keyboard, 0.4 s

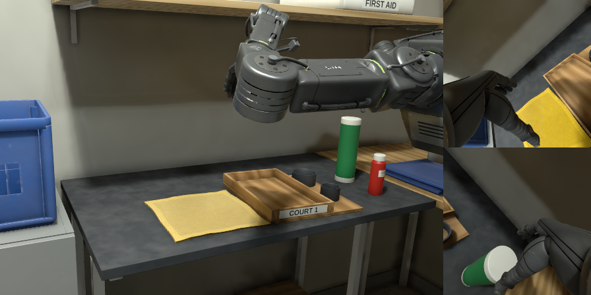R 437 212 1416, 0 100 0, -59 0 80, 81, tips 13 -10 103, 18 89 104, 3 90 105, -11 90 102, -24 88 86. L 70 145 1071, 0 100 0, 46 0 -89, 81, tips 13 10 103, 18 -89 104, 3 -90 105, -11 -90 102, -24 -88 86. Base. Camera 468, 1 25 97, 100 -4 0

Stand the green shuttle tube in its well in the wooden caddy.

R> d2
